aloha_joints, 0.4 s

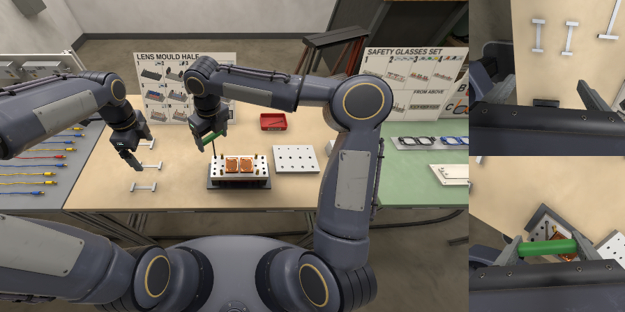R joints -12 51 51 78 -49 88 -154, 434 70 186, 0 0 -100, 68 -73 0, 83. L joints 2 6 2 106 -22 70 -82, 387 279 188, 0 0 -100, 100 0 0, 106. Torso joints 513. Base. Head 0 55. Camera 45 1 656, 57 0 -82, 0 -100 0
[0.035, 0.105, 0.035, 1.842, -0.377, 1.221, -1.433, 0.96, -0.217, 0.895, 0.893, 1.370, -0.847, 1.533, -2.690, 0.76, 0.513, 0.000, 0.000, 0.000, 0.000, 0.961]

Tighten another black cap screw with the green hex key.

[0.035, 0.106, 0.035, 1.842, -0.377, 1.221, -1.433, 0.96, -0.219, 0.887, 0.867, 1.381, -0.830, 1.506, -2.574, 0.63, 0.513, 0.000, 0.000, 0.000, 0.000, 0.960]
